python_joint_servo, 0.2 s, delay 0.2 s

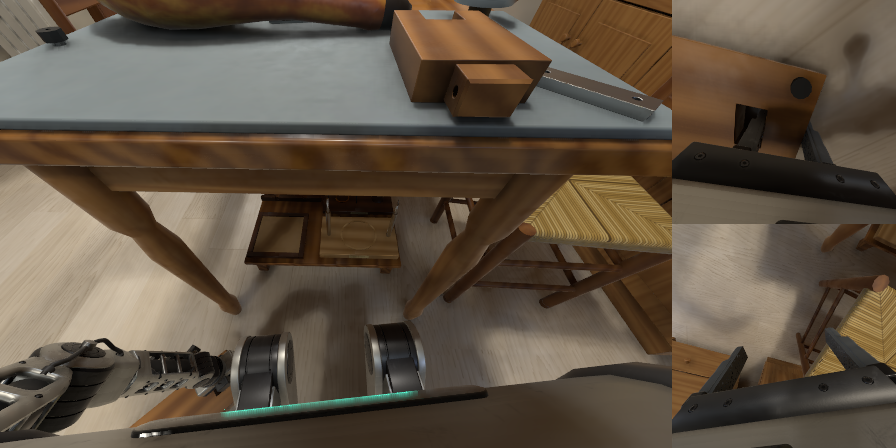R joints 94 122 -79 106 92 -105 -131, 170 -580 628, 0 0 -100, 91 42 0, 109. L joints 26 28 -120 43 55 -10 -82, 198 311 27, 2 -2 -100, 59 -80 3, 45. Torso joints 15. Base. Head -5 53. Camera 114 -6 879, 60 -5 -80, -9 -100 0
right.servo_j([1.646, 2.131, -1.376, 1.851, 1.606, -1.832, -2.284])
right.gripper.move(0.109)
left.servo_j([0.447, 0.493, -2.090, 0.747, 0.955, -0.172, -1.423])
left.gripper.move(0.045)
torso.move(0.015)
base.move(0.000, 0.000, 0.000)
head.move(-0.089, 0.925)

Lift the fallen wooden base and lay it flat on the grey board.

right.servo_j([1.646, 2.131, -1.378, 1.851, 1.606, -1.830, -2.285])
left.servo_j([0.401, 0.838, -1.778, 1.177, 0.566, -0.197, -1.274])
left.gripper.move(0.034)
